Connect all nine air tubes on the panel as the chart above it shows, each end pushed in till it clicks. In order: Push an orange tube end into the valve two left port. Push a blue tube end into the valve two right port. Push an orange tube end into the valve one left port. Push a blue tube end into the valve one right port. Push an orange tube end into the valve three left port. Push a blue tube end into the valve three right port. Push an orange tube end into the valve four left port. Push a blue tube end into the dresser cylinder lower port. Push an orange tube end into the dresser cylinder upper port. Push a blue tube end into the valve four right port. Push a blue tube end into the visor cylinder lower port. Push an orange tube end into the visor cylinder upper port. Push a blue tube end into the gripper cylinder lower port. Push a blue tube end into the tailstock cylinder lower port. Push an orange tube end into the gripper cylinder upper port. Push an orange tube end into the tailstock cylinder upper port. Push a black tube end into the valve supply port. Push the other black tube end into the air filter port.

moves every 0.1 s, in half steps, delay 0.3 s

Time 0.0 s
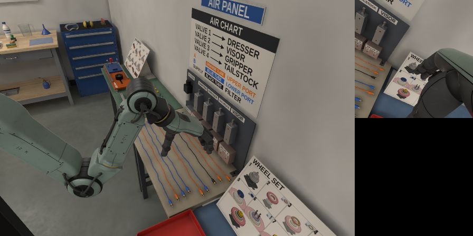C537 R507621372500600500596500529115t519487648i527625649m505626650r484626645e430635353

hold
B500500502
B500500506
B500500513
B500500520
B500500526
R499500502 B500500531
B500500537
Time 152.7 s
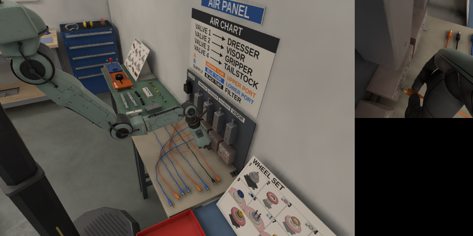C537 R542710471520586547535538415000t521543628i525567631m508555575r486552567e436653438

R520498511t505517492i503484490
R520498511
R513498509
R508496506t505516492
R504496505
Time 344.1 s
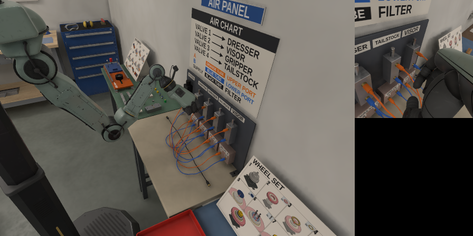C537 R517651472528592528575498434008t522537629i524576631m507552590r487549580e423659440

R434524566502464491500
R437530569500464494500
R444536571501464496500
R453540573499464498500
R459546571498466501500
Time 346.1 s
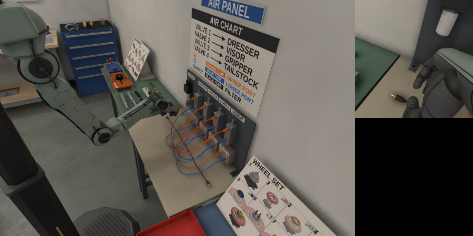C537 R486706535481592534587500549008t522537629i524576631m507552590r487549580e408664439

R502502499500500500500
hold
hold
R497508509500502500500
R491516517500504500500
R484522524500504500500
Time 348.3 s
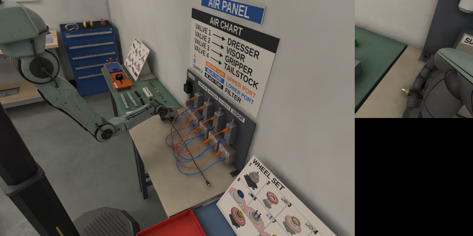C537 R485721542482592535589500546003t522540628i524572631m507552590r487549580e410662444

Rt500500499i500499499
Rt500502498i500497497m501500497r500500497
Rt501506497i501494496m501500496r500500496
Rm500500496
Ri501495498m500500496r500500497
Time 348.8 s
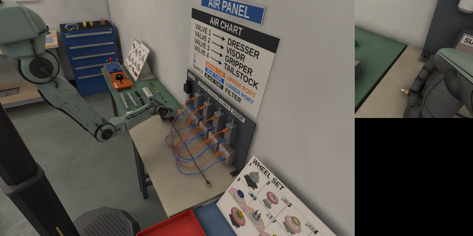C537 R485721542482592535589500546001t522541628i525569631m507552590r487549580e410662444

Rt500503499i500497499m500500496r500500497
Rt500502500i500498499m500500496r500500497
R498500501m500500496r500501497
Rr500501497
Rm500501498r500501498
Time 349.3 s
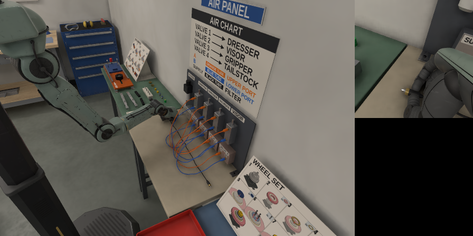C537 R485721542482592535589500546000t522541628i525568630m508552583r487549574e411662444

R498498501500502500500
R498492501500506500500
R500484500502512499500
R499476498502520499500
R499472496501526502500
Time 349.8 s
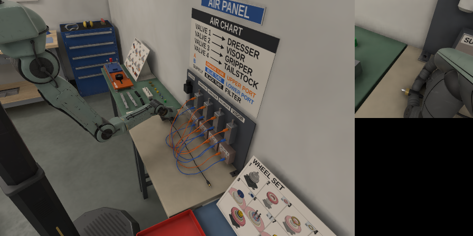C537 R485721542482592535589500545000t522541628i524568630m508553579r487550570e410663444

R497470497501530502500t501504499i501496499r500501500
R496470495501534502500m500500499r500501499
R500472492501536502500t501505498i501495498m500500498r500501498
R500472492501536502500t501506498i501494497
R500472492501536502500t501506497m500501498
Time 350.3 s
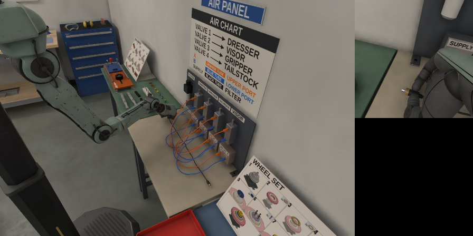C537 R485713541490591539597501524000t522541628i525568631m508553579r487551570e405664443

R501472489501536502500t501507497i501493496r500501499
R501472489502536501500
R500476487501536502500t501507497
R502478487501536502500
R504480484501534502500
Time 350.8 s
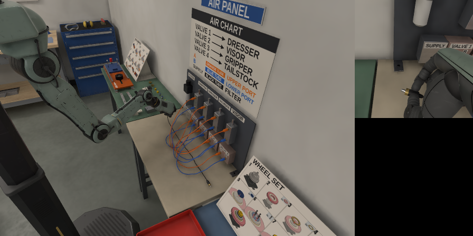C537 R485706539501591542600502492000t522542628i525567631m508554576r486551568e403664444

R506482484501534502500
R509486481501534502500
R511492480499534502500
R515498479499536502500
R518500482501536502500
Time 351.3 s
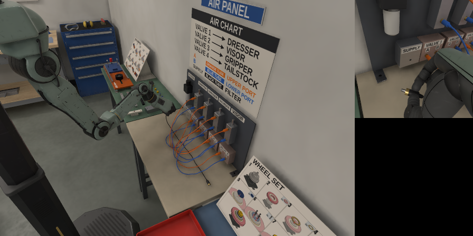C537 R487700534516590542590504457000t522542628i525567631m508554576r486552568e403663449

R518506484501534502500
R519508486501534502500
R519512488501534502500i501494497
R522512491501534502500t501505498i501494498
R525516494501532502500t501506497i501494497
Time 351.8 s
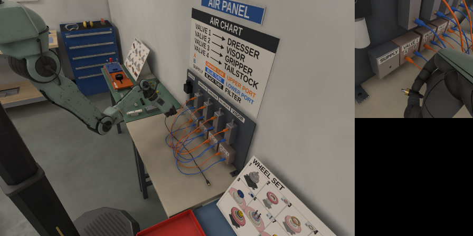C537 R491699529526589536573506432000t522542628i525567631m508554576r486552568e406660454

R527520498501530502500t501507497i501493496
R531524499501524502500
R536526502501514502500
R535526504
R526520505
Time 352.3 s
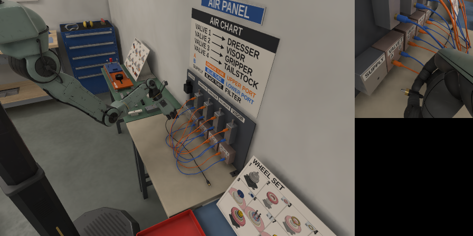C537 R499705527535590527546509412000t522542628i525567631m508554576r486552568e415652466

R516510504
R505502503500500500500
Ri501494497
Rt501504498i501496498
Rt501503499i501497499m500500501r500499501
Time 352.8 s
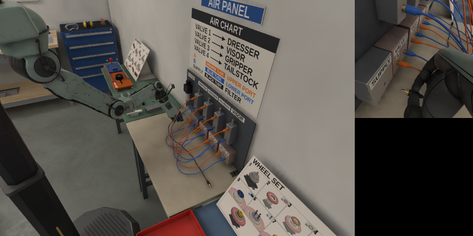C537 R506710528536590526542509410000t522542628i525567631m508554576r486552568e420647469

R504502501500502500500t501505498i501494497m500499502
R512502505501508498500t501508497i501492496
R517502509503512495500m500500499
R519502515503514495500t501509497r500500499
R519502513501512496500
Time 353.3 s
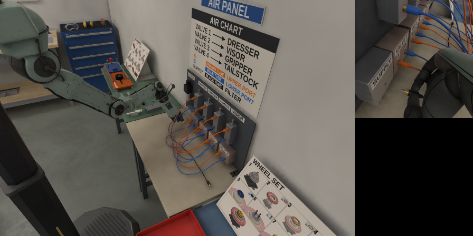C537 R506710528536590525542509410000t522542628i525567631m508554577r487551568e420647470

R515500508t502509496i502491495
R512500505500502500500i502492496
R510498505t501508496r500501500
R507498504
R507500504
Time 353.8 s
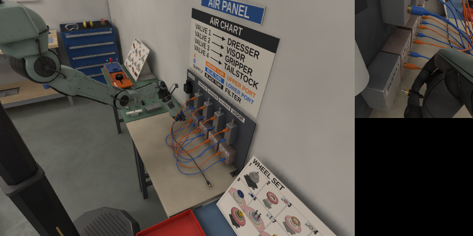C537 R512711531542588523533509406000t522542629i525567631m508554576r487551568e427637478

R507502504
R507498504
R507496504
R509496503t502510495i501490494
R512494505t503511494i502488493
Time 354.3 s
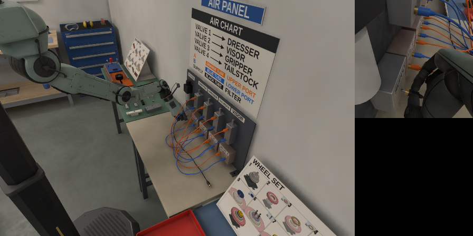C537 R514711532542588522532509406000t522543628i525567631m508554576r487552568e429633481

R516496506t503513493i502487492
R519496507t504515492i502485491
R521496508t505517492i502484491
R521496508t506517491i503483490
R517496507502500499500
